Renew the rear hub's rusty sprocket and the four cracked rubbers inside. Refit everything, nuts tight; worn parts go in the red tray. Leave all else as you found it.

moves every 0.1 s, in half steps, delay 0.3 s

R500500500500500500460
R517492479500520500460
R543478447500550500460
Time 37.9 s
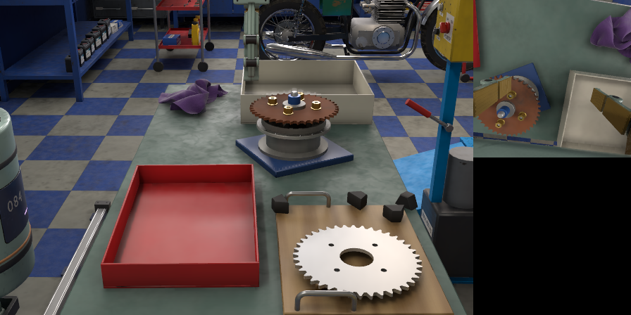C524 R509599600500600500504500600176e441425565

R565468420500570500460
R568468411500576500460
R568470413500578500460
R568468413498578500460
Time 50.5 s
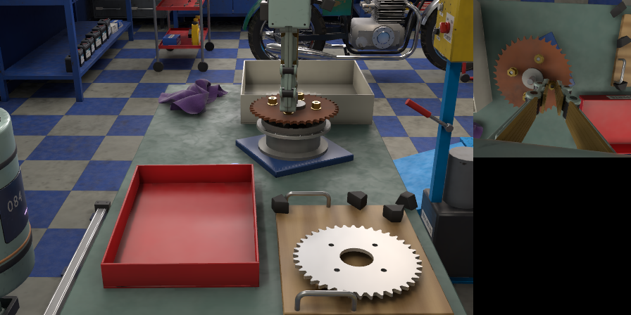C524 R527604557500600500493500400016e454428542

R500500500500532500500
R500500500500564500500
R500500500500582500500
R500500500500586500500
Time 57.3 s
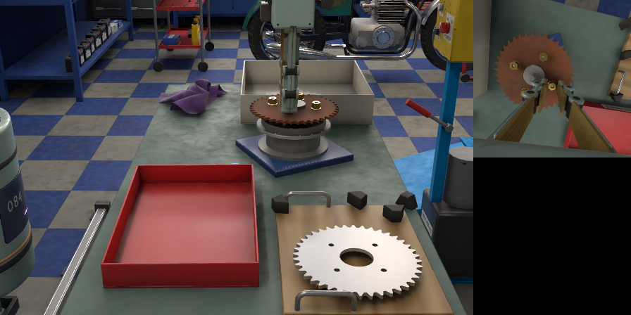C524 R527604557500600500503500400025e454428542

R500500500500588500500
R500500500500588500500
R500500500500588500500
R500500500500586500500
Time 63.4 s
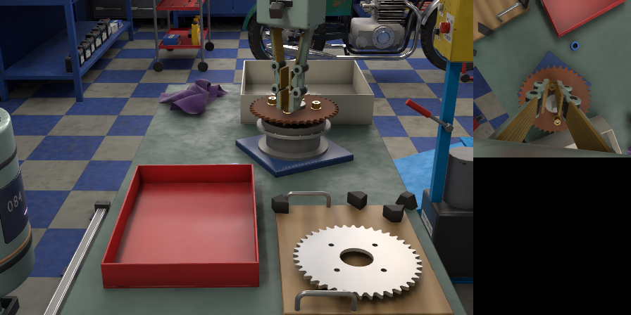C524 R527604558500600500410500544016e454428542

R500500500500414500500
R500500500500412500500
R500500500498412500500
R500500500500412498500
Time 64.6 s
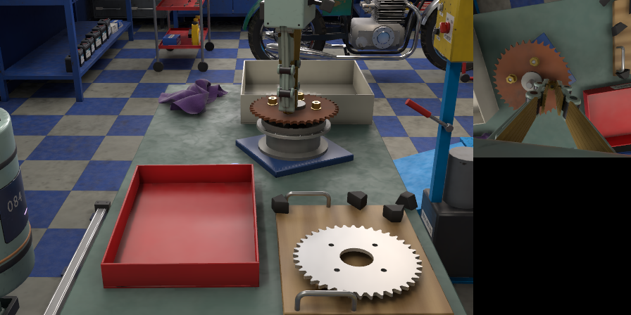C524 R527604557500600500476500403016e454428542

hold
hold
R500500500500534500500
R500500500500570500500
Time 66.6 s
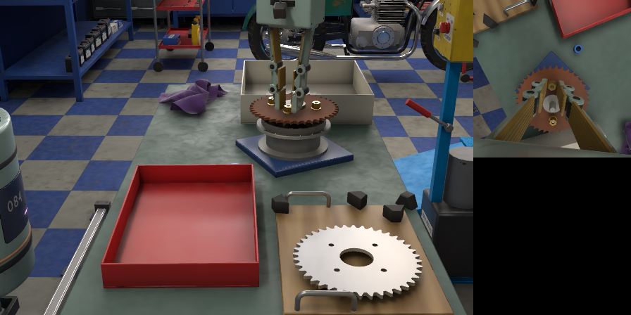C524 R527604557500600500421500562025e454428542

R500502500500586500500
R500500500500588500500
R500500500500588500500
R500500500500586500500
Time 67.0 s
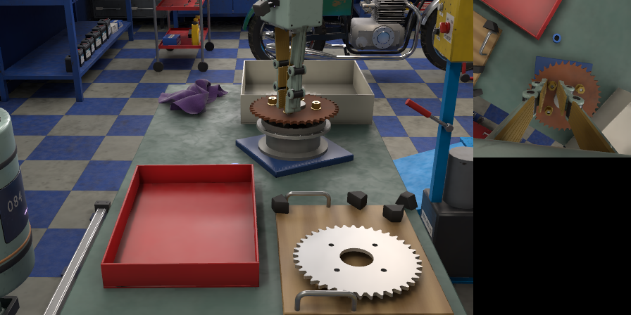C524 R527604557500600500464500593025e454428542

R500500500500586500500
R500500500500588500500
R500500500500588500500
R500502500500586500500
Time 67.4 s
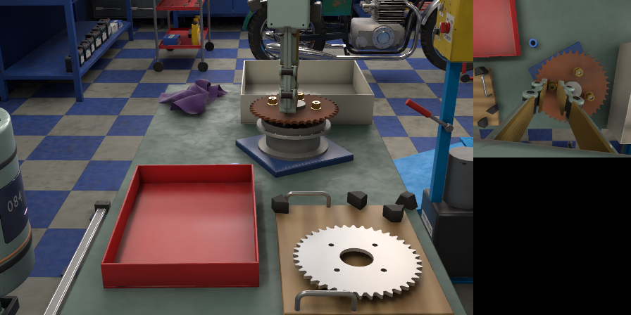C524 R527604557500600500533500594025e454428542

R500502500500586500500
R500500500500586500500
R500500500500588500500
R500500500500588500500
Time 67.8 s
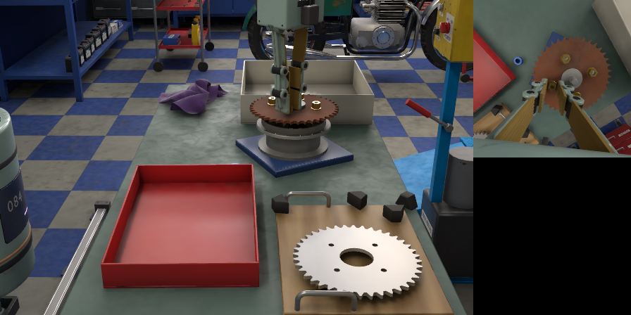C524 R527604557500600500577500564025e454428542

R500500500500588500500
R500500500500586500500
R500500500500586500500
R500500500500570500484
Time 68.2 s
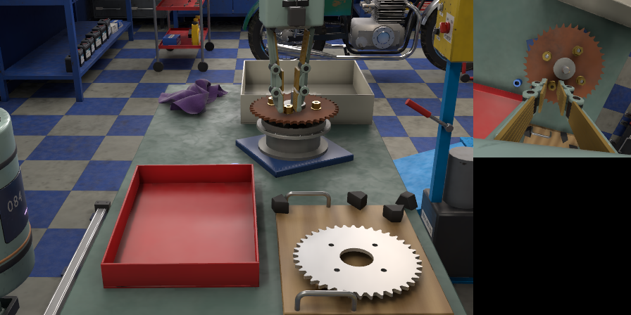C524 R527604557500600500600500498025e454428542

R500500500500538500500
hold
hold
hold
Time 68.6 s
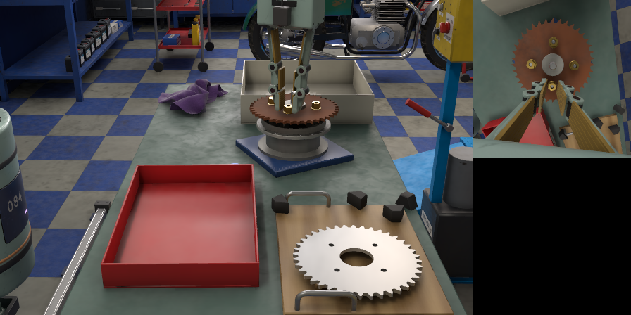C524 R527604557500600500588500452022e454429542

hold
R500500500500484498493
R500500500500452500500
R500500500500426500500
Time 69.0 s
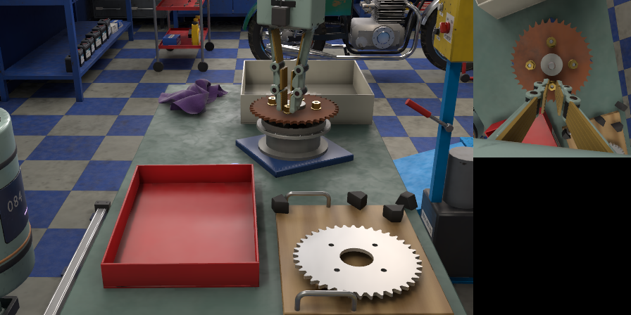C524 R527604557500600500588500452016e454429542

R500500500500414500500
R500500500500412500500
R500500500500412500500
R500500500500412500500
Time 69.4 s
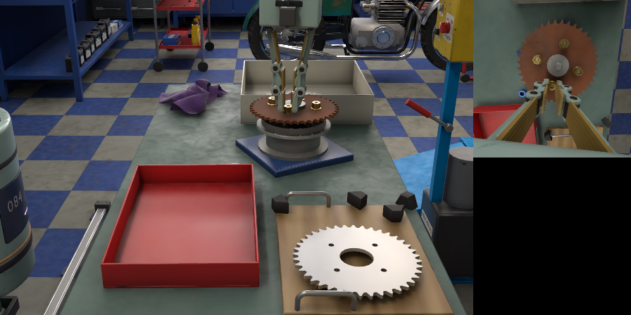C524 R527604557500600500600500495016e454428542

R500500500500414500500
R500500500500412500500
R500500500500412500500
R500500500500414500500
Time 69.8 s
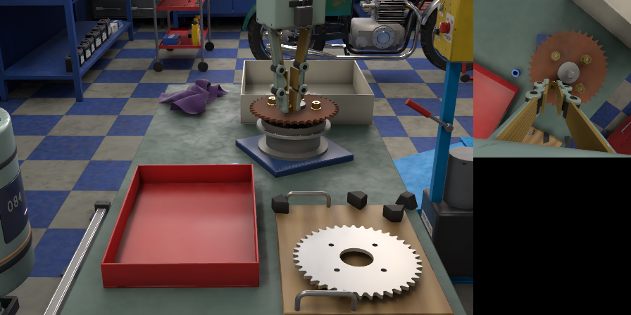C524 R527604557500600500584500555016e454428542

R500500500500414500500
R498500500500412500500
R500500500498412500500
R500500500500414500500
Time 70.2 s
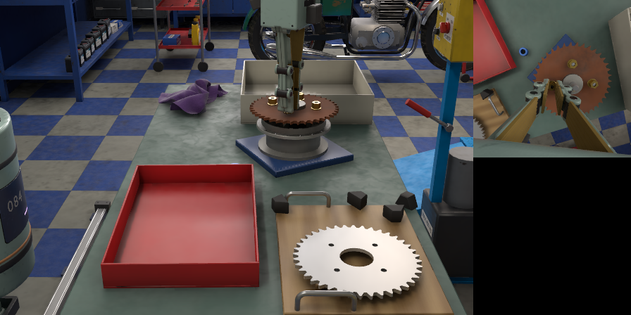C524 R527604557500600500536500593016e454428542

R500500500500414500500
R500500500500412500500
R500500500498412500500
R500500500500412500500
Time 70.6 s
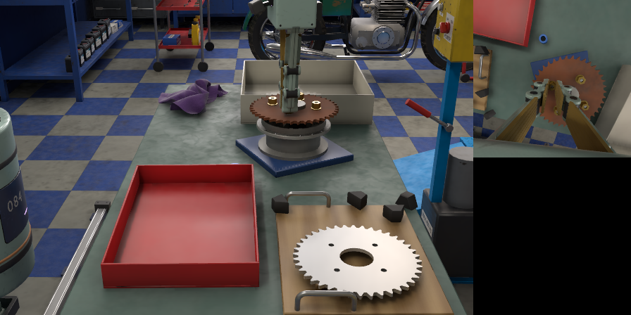C524 R527604557500600500475500597016e454428542

R500500500500412500500
R500498500500412500500
R500498500500414500500
R500498500500414500500
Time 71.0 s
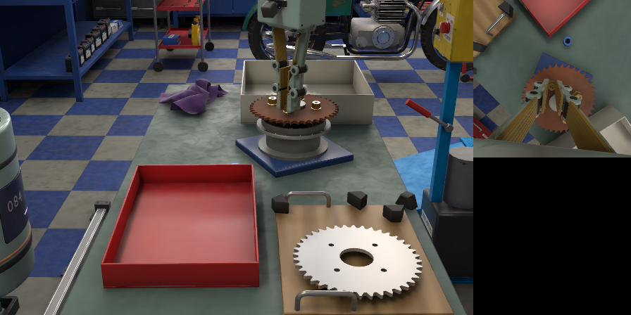C524 R527604557500600500422500563016e454428542

R500498500500412500500
R500498500500412498500
R500498500500412500500
R500498500500412500500
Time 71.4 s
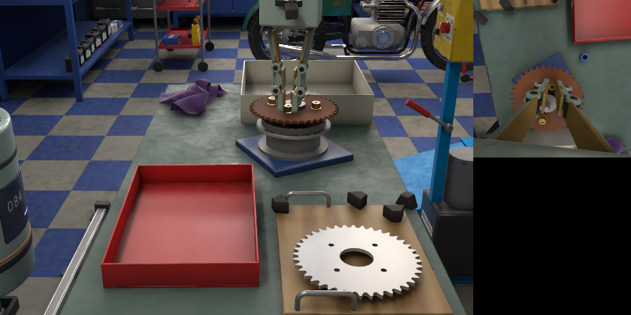C524 R527604558500600500400500506016e454428542

R500498500500414500500
R500498500500412498500
R500500500500414500500
R500498500500438500500
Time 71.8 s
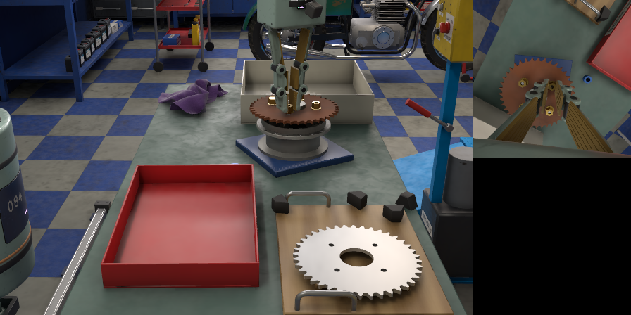C524 R527604557500600500416500446016e454428542

R500492500500472500500
hold
hold
R500500500
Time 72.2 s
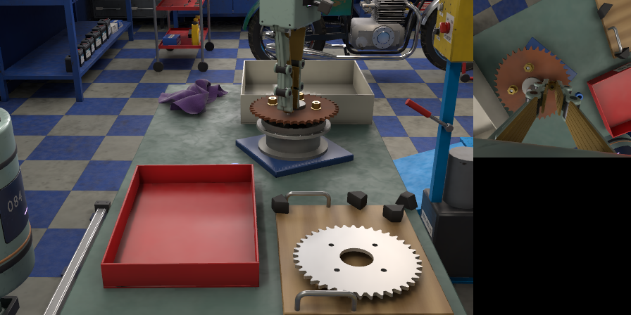C524 R527603558500600500446500416016e453428542

hold
hold
R500482500
R500456500
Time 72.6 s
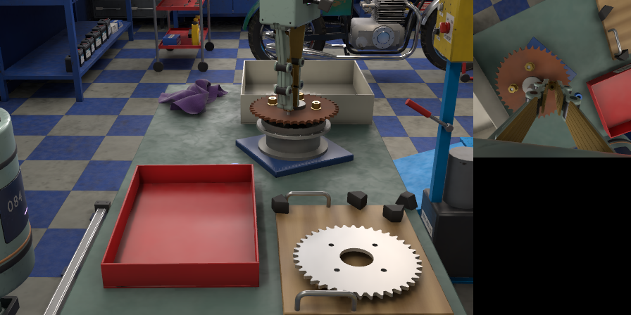C524 R527603558500600500446500416016e453428542

R490444499500514500500
R475456498500536502500
R463482497500560502500
R453504497500576502500
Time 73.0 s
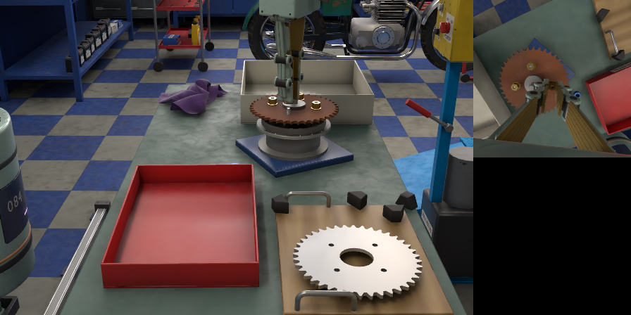C524 R527595557501600500443500418016e448424541

R449518497500582500500
R447520498498584502500
R449522497500586502500
R451524497500586502500
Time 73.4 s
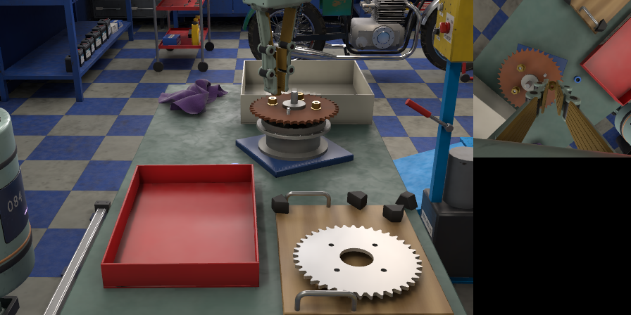C524 R518595557501600500411501455016e442420540

R453526497500586502500
R455530499500586502500
R457534498500586502500
R461538498500584502500
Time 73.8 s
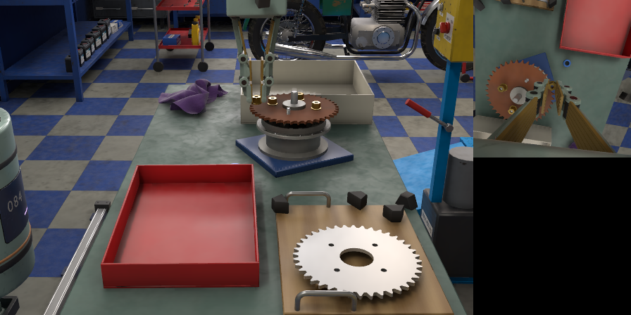C524 R508600556501600500401501514016e440419541

R463540497500586500500
R465544499500586500500
R467546499500586500500
R469548498500586502500
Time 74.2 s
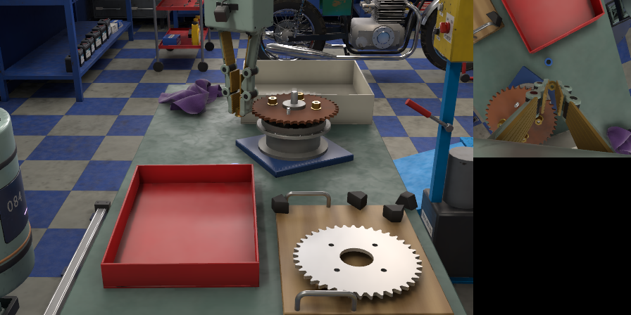C524 R500607556501600500427501569016e442420542

R471554498500580502500
R475560498500570500500
R486570498500546500500
R494574499
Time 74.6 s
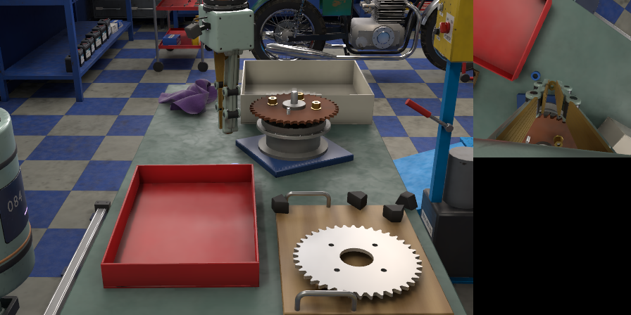C524 R493617556500600500479500598016e448424544

R498560500
R498538500500500500511
R498514500
hold
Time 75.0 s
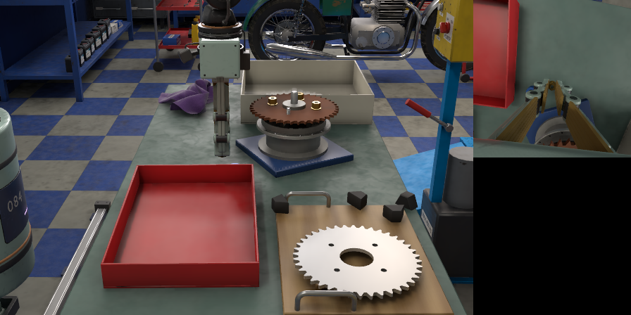C524 R491632556499600500499500600016e460434548

hold
hold
hold
R502472500
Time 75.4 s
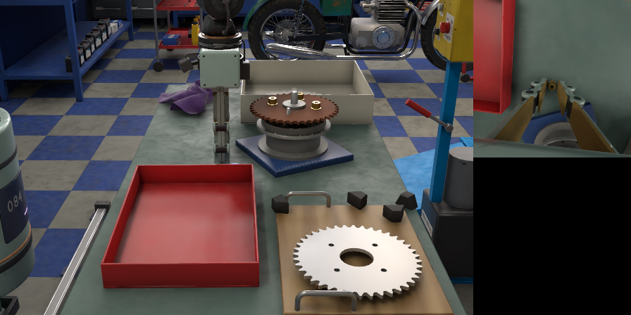C524 R491633556500600500499500600027e461435548

R502444500
R502426502
R507430505500504500500
R518432510500532500500
R524426515500564500500
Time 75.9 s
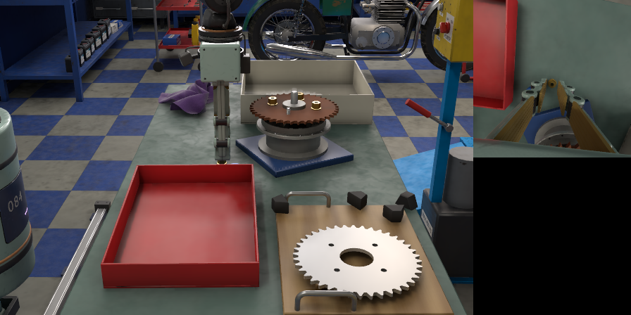C524 R491628556500600500499500600027e457431547

R535428519500584500500
R540434522500586502500
R546442525502586500500
R555454532502584500500
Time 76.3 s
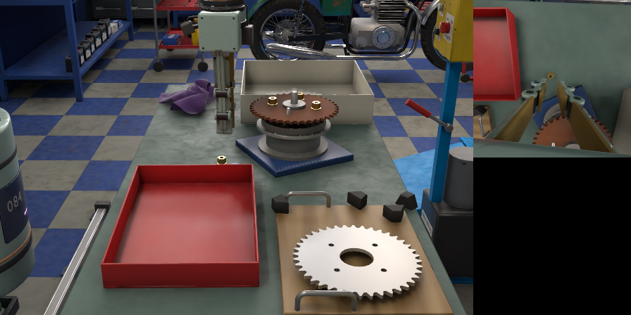C524 R495611558501600500528500596027e442421544

R560464536500582500500
R568472538500582500500
R568474538500582500500
R568476538502582498500
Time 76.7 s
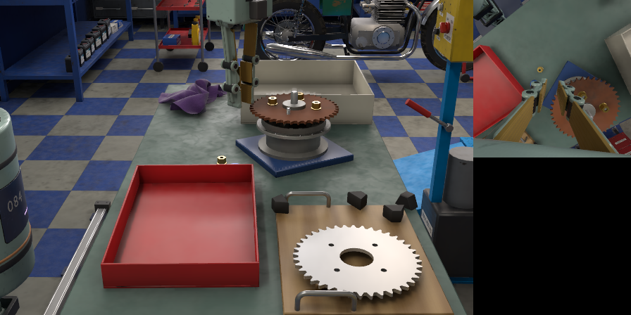C524 R505600563500600500578500563027e439419545

R571484540502582498500
R571488542502582498500
R571494542502582498500
R571500540502580498500
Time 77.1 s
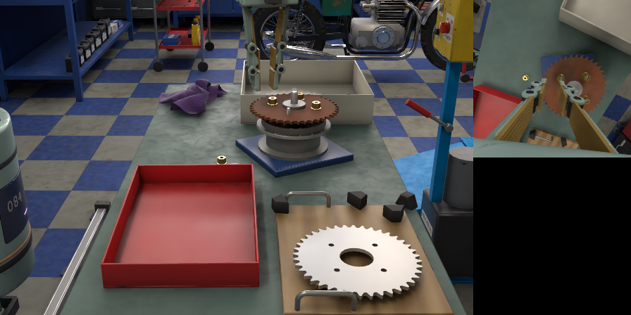C524 R519595571499600499600501509027e444423548

R562502533501568496500
R537504521502540498500
R509500507
hold
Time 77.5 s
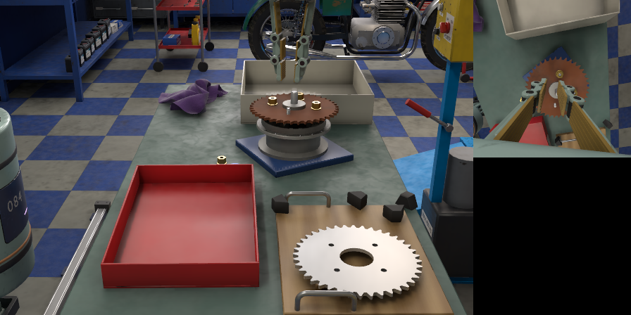C524 R533593579499600500588501453027e452429553

hold
R500500500500500498500
R500502500500500498497
R498516500
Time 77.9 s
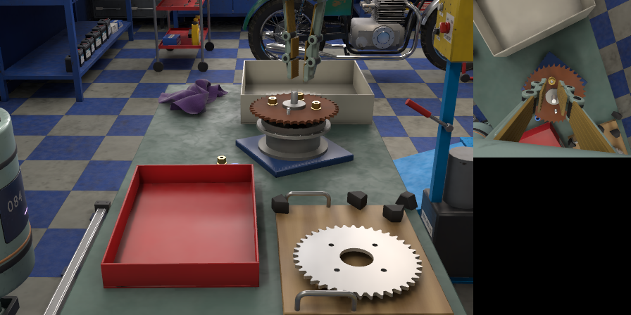C524 R536594581499600500583501444027e453430553

R498534500
R500544500
R500540500
R500528500
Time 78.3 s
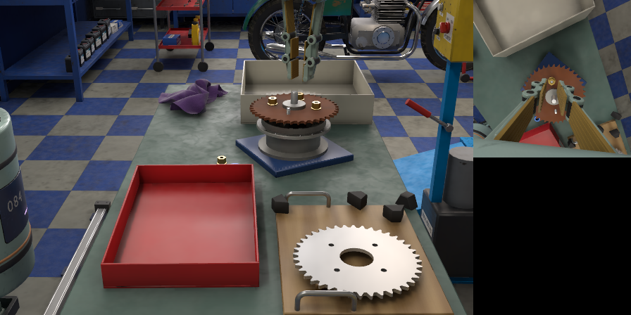C524 R536595581501600500583500444024e454431554

R500524500
R500514500
hold
hold
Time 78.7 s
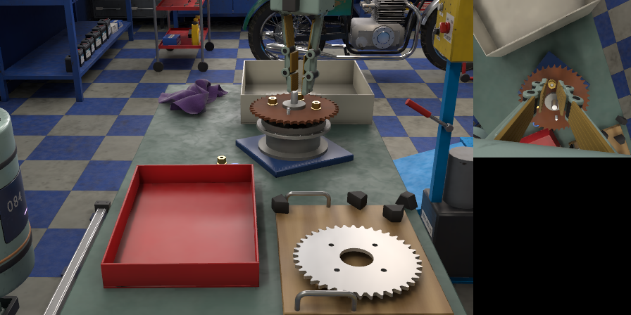C524 R536602581500600500583500444024e457433555

R498498500500500500485
hold
R500500500
hold
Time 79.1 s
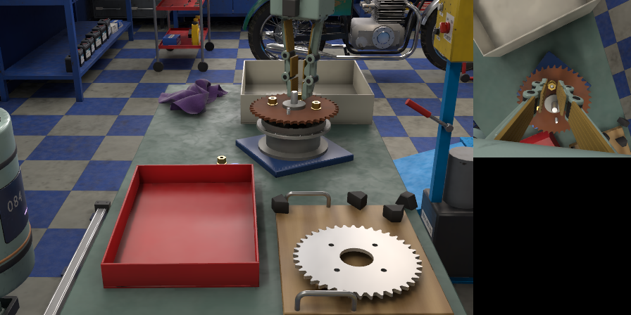C524 R536604581500600500583500444024e458434555

hold
R500500500500500500493
hold
hold
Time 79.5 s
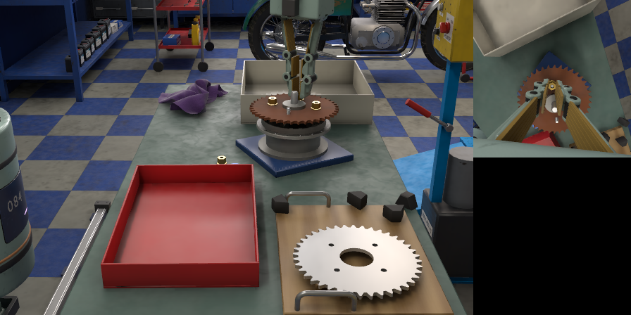C524 R535604581500600500583500444016e458434555

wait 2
R500500500500466500500
R500500500500430500500
R500500500500412500500
R500500500500414500500
R500500500500414500500
R500500500500414500500
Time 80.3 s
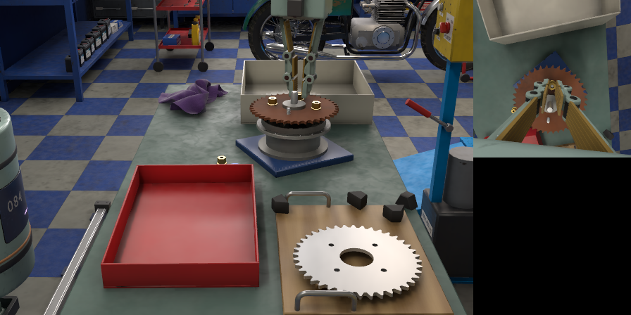C524 R536604581500600500598500480016e458434555

R500500500500412500500
R500500500500414500500
R500500500498412500500
R500500500498414500500
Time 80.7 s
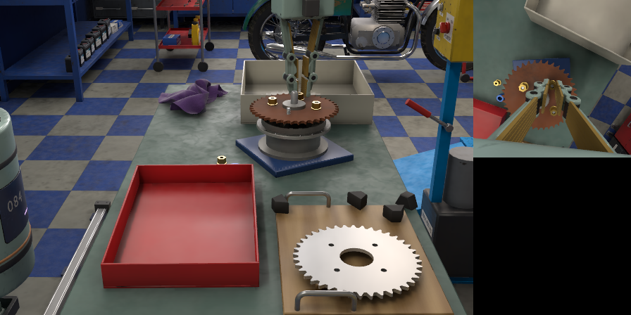C524 R536604581500600500595500533016e458434555

R500500500500414500500
R500500500500414500500
R500500500500414500500
R500500500500412500500
